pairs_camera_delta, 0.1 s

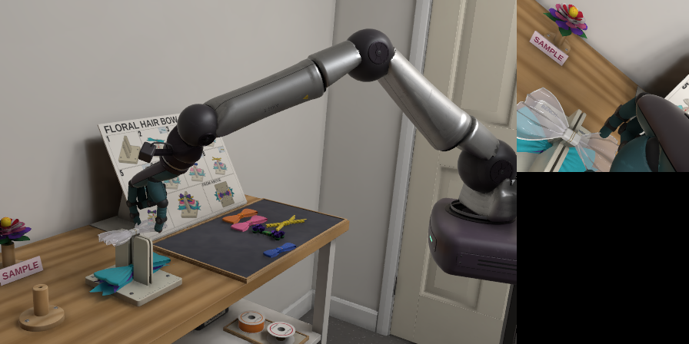R -219 99 1041, -5 97 25, -83 -17 53, 26, tips 15 18 124, 15 75 125, 6 45 63, -10 42 56, -22 41 51. Base. Camera 489, 5 -97 -25

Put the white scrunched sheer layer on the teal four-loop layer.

position x=-1 y=+20 z=+5 grip=-15 thumb thumb_x=+1 thumb_y=+12 thumb_z=-2 index index_x=+1 index_y=-13 index_z=-2 middle middle_x=+0 middle_y=+0 middle_z=+0 ring ring_x=+0 ring_y=-1 ring_z=+0 little little_x=+0 little_y=+0 little_z=+0 | base forward=+0 left=+0 turn_left=+0.0
